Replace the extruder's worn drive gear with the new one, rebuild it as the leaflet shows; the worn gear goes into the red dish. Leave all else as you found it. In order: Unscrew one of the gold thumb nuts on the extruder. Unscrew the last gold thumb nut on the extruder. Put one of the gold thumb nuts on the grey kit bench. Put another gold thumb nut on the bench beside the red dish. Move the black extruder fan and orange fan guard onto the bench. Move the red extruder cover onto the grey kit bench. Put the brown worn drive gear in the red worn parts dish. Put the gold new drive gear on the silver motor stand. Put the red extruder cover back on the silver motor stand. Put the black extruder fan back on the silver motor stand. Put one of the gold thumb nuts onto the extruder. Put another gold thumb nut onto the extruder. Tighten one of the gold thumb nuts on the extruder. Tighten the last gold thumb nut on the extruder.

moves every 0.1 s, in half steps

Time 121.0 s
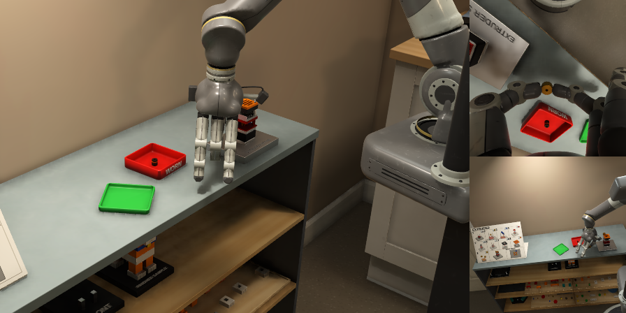C527 R501680605499600500498500400015t500478658i530611668m500517661r470604672e578551624

R509436511
R514438519
R518440529
R525444536
R532452544
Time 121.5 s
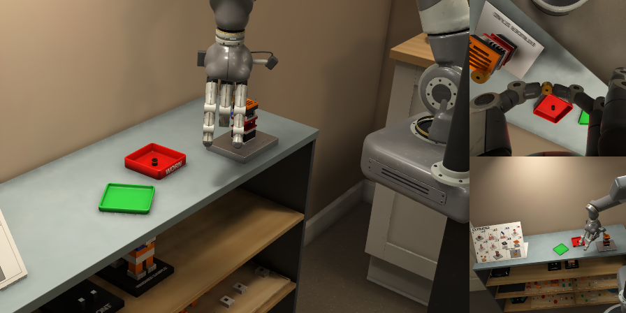C527 R505663611499600500498500400015t500478658i530611668m500517661r470603673e591544620

R536458549502502500500
R538464553
R538466555502500498500
R536468555
R536470553
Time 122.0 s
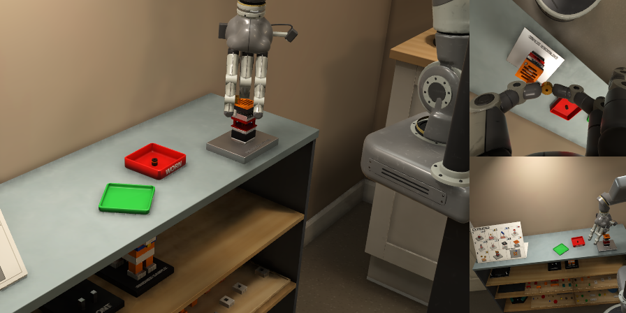C527 R516652626499600501498501400015t500478658i530611668m500517661r470603673e605539614

R532480546502500500500
R527494536
R516516525
R509532513
R502532504
